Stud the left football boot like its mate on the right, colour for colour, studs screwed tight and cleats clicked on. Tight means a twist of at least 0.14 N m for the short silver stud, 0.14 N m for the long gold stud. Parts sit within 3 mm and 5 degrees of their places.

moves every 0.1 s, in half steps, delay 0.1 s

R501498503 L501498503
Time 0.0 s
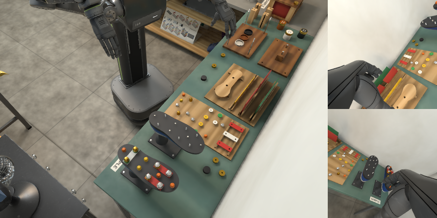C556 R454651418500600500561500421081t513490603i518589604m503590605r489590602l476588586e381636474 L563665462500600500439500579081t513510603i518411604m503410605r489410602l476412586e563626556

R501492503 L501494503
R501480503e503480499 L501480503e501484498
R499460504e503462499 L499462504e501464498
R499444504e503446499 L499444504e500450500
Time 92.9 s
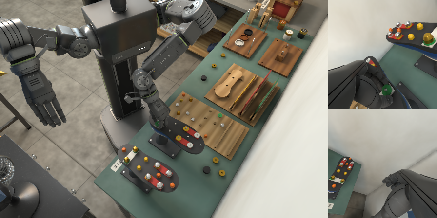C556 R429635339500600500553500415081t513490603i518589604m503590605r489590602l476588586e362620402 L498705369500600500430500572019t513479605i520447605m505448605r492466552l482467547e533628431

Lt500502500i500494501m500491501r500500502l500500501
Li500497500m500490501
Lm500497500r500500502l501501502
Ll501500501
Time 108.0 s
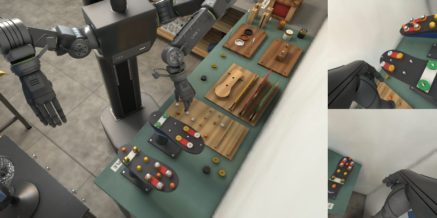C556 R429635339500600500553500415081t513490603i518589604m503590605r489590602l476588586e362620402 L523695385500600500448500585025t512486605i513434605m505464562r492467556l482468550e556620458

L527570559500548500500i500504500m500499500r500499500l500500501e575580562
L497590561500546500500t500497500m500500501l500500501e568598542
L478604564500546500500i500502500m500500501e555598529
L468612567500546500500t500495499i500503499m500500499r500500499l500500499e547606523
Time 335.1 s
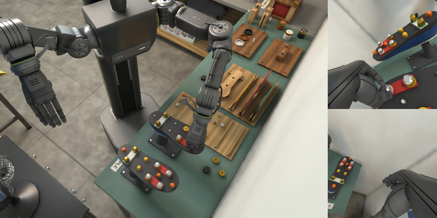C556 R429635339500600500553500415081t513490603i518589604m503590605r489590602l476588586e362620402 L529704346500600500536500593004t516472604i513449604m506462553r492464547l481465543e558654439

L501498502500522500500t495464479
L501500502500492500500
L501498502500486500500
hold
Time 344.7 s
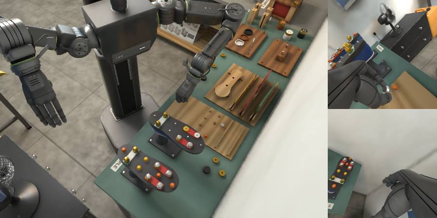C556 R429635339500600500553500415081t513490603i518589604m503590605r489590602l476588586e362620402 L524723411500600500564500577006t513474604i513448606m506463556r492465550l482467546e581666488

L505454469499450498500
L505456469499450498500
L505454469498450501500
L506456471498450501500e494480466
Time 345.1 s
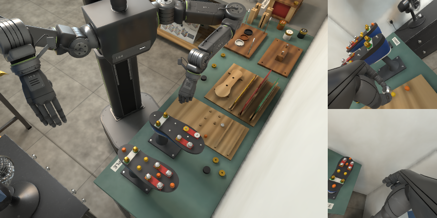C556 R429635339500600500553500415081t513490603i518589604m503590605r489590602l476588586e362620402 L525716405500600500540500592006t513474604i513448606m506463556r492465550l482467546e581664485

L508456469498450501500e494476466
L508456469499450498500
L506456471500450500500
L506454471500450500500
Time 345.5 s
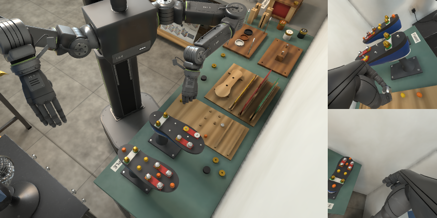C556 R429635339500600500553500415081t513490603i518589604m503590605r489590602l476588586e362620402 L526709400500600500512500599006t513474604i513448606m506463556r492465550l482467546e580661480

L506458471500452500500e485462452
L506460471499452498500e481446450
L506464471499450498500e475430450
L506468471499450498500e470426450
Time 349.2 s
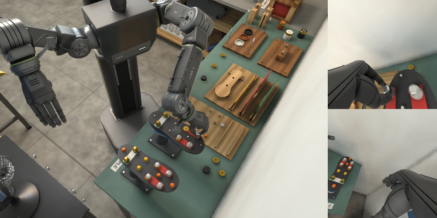C556 R429635339500600500553500415081t513490603i518589604m503590605r489590602l476588586e362620402 L536702357500600500400500504006t513475604i513448606m506463556r491465549l482466545e531633427

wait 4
L501500504
L502500506
hold
hold
hold
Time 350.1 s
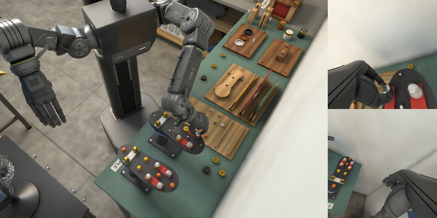C556 R429635339500600500553500415081t513490603i518589604m503590605r489590602l476588586e362620402 L536703357500600500400500504006t513475604i513449605m506463556r491465549l482466545e531633427

L503500503498546501500t500489497i502510497e538490523
L504500502498592501500t500484495i502514495m500500499r500499499l500499499
L503502503500628503500m500500498e611500568
L501500502500640500500r500499498l500499499e628530574
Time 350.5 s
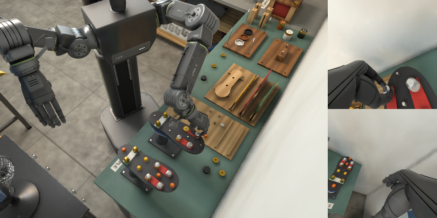C556 R429635339500600500553500415081t513490603i518589604m503590605r489590602l476588586e362620402 L536704357500600500406500533006t513475604i513450605m506463555r491465549l482466544e536632431

L501500502498646501500m500499498l500499499
L501500502498646501500
L500500503497644500500e581544562
L500498503496642501500
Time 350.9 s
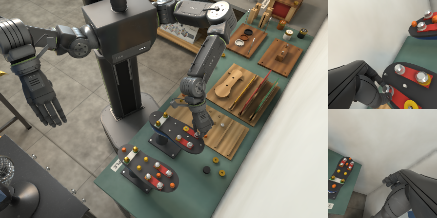C556 R429635339500600500553500415081t513490603i518589604m503590605r489590602l476588586e362620402 L536704357500600502460498592006t514474604i513449605m506462553r491464547l481465543e556637443

L500498500496638501500i503516494
L502498499497636503500
L502500499497636503500
L500500500497640505500e478590456
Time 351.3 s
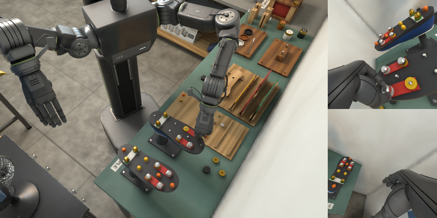C556 R429635339500600500553500415081t513490603i518589604m503590605r489590602l476588586e362620402 L536704356501600502536497593005t513473604i513448605m506462553r491464547l481465543e565647448

L497500503495612507500
L497498503495568507500t500488496i502515495
L498500504497498503500t500494498i501506498e503496503
L500500506499432498500t500499500i500499500e526460539
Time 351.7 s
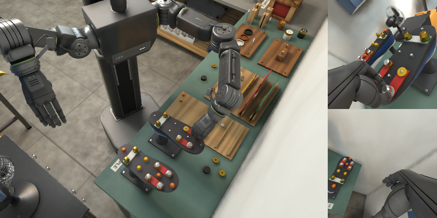C556 R429635339500600500553500415081t513490603i518589604m503590605r489590602l476588586e362620402 L536704356500600500580500560006t513474604i513449605m506462553r491464547l481465543e562659442

L501500507499390498500t501500500i500498500
L498500507498374501500t501501500i500498500e505400536
L497498505497370503500t501502500i500498500
L500498506497370503500t501504500i500497500e461406492
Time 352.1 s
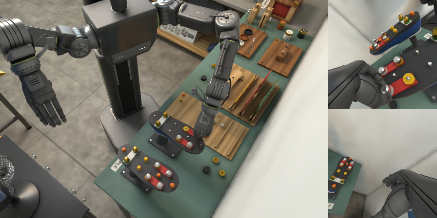C556 R429635339500600500553500415081t513490603i518589604m503590605r489590602l476588586e362620402 L536704356501600501534498594009t513475604i513445606m506462553r491464547l481465543e565649448

L500498503497368503500t500503500i500497500
L501498502497362500500m500501502r500500501l500500501
L503496500496356498500m500501505r500501504l501502503
L503496500497354497500i499500500m500502506r500501503l500501503
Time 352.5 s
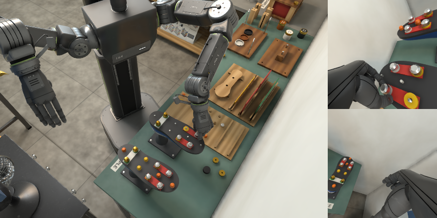C556 R429635339500600500553500415081t513490603i518589604m503590605r489590602l476588586e362620402 L536704357499600502460498591013t513478604i513442606m506463554r491464548l481465544e557636445

L501496502497354497500t499495500i499505500m499501507r500502507l501502506
L498498504500354497500e385506417
L497498505500370497500t500498500i501506500e378502426
L495496504500412497500t501501500i501506500m500499501
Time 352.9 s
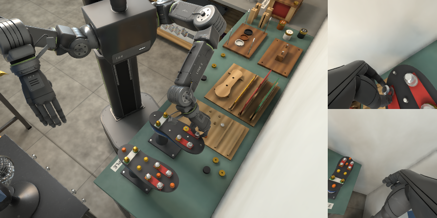C556 R429635339500600500553500415081t513490603i518589604m503590605r489590602l476588586e362620402 L537704357499600500405499532009t511477605i513446606m505464562r491467555l482467550e543635433

L494496502500472497500t502495499i500504499
L498498501500544500500t502489497i501508497m500500498r500500498l500500498
L500498503501598502500t502485496i502512495m500500497l501500498e572482549
L498498504501628502500r500500497l501500498e611504568
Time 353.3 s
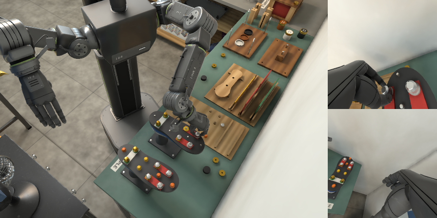C556 R429635339500600500553500415081t513490603i518589604m503590605r489590602l476588586e362620402 L536704356500600500403500523007t512476604i513450605m505463561r491467555l482467549e534633429

L498498504501640502500t501484495i502512495m500500497l501500498
L498498504498644501500t500485495r500500498l501500498
L498498504498644501500t500486496m500500497r500500498l500500498
L498496504498642501500t500487496r500500498l500500498
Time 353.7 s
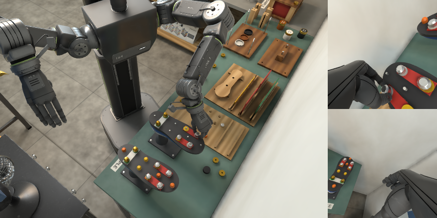C556 R429635339500600500553500415081t513490603i518589604m503590605r489590602l476588586e362620402 L536704356500600501447499585005t513474604i513449605m505463558r492467552l483467547e552634440

L498496504497638503500
L500496503497634503500t500489496m500500498r500500498l500499498
L501496502497632503500
L501496502497636503500i503516495m500500498r500499498
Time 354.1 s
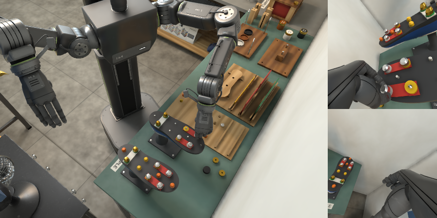C556 R429635339500600500553500415081t513490603i518589604m503590605r489590602l476588586e362620402 L536704356501600502522498597005t512473604i513447605m505463555r492467550l482467545e564644448

L500498503497636505500
L498498504495604507500
L498498504497556505500t501491497i502513495m500499499r500499499l500499499
L500498506498484501500t500496499i500504499r500500499e508492512
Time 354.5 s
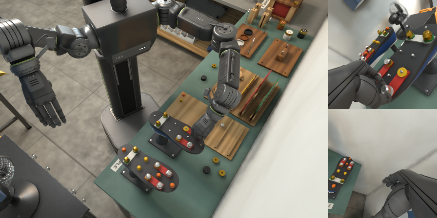C556 R429635339500600500553500415081t513490603i518589604m503590605r489590602l476588586e362620402 L536704356500600501579500562005t512474604i514449605m505463554r492466548l482466544e563659443

L502498506499422498500t500499500i499499500m500500501r500501500l500500501
L502496506499384498500t501500500i499498500m500501501r500501501l500501501
L501498504497370500500t501501500i500498500e506402534
L500498503496366501500t501503500i500498500
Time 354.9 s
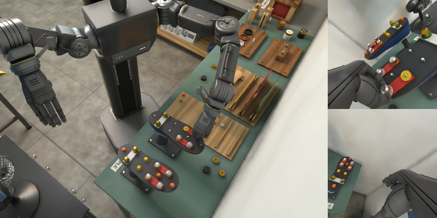C556 R429635339500600500553500415081t513490603i518589604m503590605r489590602l476588586e362620402 L536704356501600501547498588008t512474604i513445606m505463554r492467548l482466544e565655447

L498498504496366501500t500503500i500498500
L498496504496362501500
L500496503497360500500t500502500i500498500m500500504r500500503l501501502e426442448
L503496500496356498500m500500505
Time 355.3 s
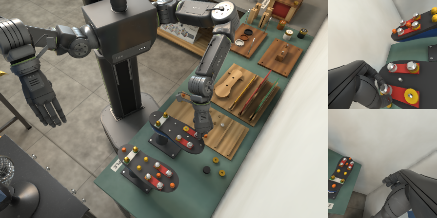C556 R429635339500600500553500415081t513490603i518589604m503590605r489590602l476588586e362620402 L536705357499600502473498596012t512477604i513443606m505463554r492467549l482467544e560639446

L503496500497354497500t500500501i499502500m500500507r500499506l500500504
L501496502499354496500t501496501i500506500l500500504e401506419
L500500506500354497500r500500503e377502419
L497498505500382497500i501507500e383496435
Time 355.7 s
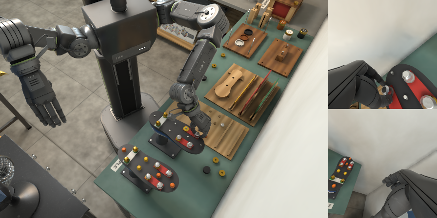C556 R429635339500600500553500415081t513490603i518589604m503590605r489590602l476588586e362620402 L537704356499600500411499545010t512477605i513446606m505464562r492466555l482467549e547635435

L495496504500428497500t501495499i500504499
Lt502490497i501508497m500500498r500500498l500500499
Lt502485495i502513494m500500497l501500498
Li502515494r500500497
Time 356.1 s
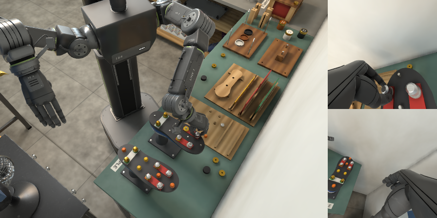C556 R429635339500600500553500415081t513490603i518589604m503590605r489590602l476588586e362620402 L536704357500600500400500505006t512475605i513449605m505463561r492466554l482467549e533634427

L500496503t501485495m500500497l501500498
Lr500500498l500500498
Lm500500497r500500498l500500498
L501496504500528500500r500500498l500500498
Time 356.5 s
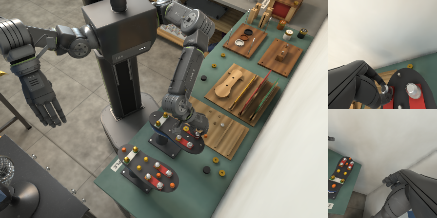C556 R429635339500600500553500415081t513490603i518589604m503590605r489590602l476588586e362620402 L536704356500600500400500505005t512474604i513449605m505463558r492467552l482467547e532634427

L501496504500572500500e556482537
L501498504500612500500m500500498r500500498l500499498e592488558
L498498504498634501500e624518573
L498496504498644501500
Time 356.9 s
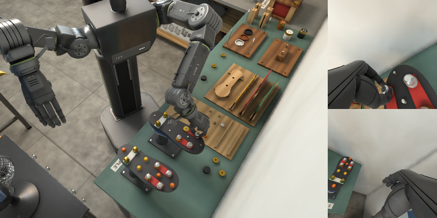C556 R429635339500600500553500415081t513490603i518589604m503590605r489590602l476588586e362620402 L536704356500600501410500544005t512474604i513449605m505463555r492467549l482467544e539632432

L500496503498646501500m500499498r499499499l500499499
L498496504498644501500
L498496504498642501500
L500496506497640503500
